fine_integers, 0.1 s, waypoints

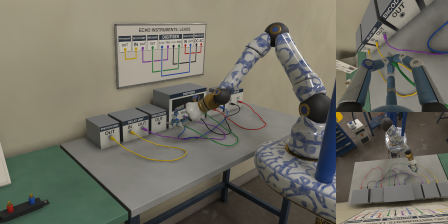R 564 224 974, 71 38 -59, -52 -29 -81, 5, tips 0 -6 144, 12 4 146, -12 3 146. Base. Camera -330 1025 1435, 72 -61 -33, -64 -77 2
56424,22387,97440,-19524,11607,-6010,461,0,-645,14420,1169,384,14586,-1168,339,14555,0,0,0

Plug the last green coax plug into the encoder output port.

61457,20679,96574,-18267,14026,-7252,0,0,55,14106,-938,-373,13353,1028,-269,13255,24,-47,2
